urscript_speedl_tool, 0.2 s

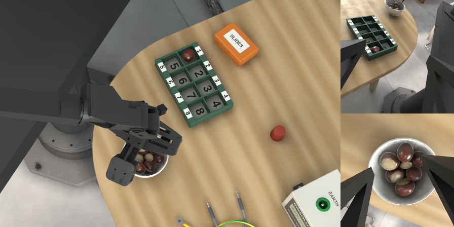R -16 1110 402, 8 99 15, 91 -1 -41, 52. L 81 993 795, -26 41 -87, -96 -5 26, 66. Camera 1199, 3 92 38, 100 -3 0

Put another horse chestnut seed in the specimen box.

speedl(in_tool([-0.078, 0.008, 0.000, 0.03, -0.23, -0.08]), a=5) # right
rq_move(54) # right
speedl(in_tool([0.000, 0.000, 0.000, 0.00, 0.00, 0.00]), a=5) # left
rq_move(0) # left
